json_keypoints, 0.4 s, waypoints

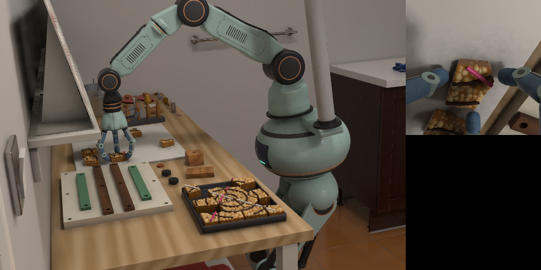R 572 23 886, -1 0 -100, 0 100 0, 63, tips 0 -40 146, 34 20 147, -34 20 147. Base. Camera 566 1704 1418, -16 -95 -28, -98 19 -6
{"arm": {"points": [573.0, 23.3, 1006.4, 572.3, -18.4, 886.5, 572.5, 64.8, 886.4], "thumb": [0.0, -39.6, 146.5], "index": [34.2, 19.7, 146.5], "middle": [-34.4, 19.7, 146.6]}, "base": [0.0, 0.0, 0.000]}

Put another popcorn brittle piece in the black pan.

{"arm": {"points": [572.5, 23.3, 1004.5, 571.9, -15.8, 884.5, 572.2, 62.1, 884.5], "thumb": [0.0, -34.6, 146.5], "index": [30.2, 17.7, 146.5], "middle": [-30.4, 17.7, 146.6]}, "base": [-0.1, -0.1, 0.000]}
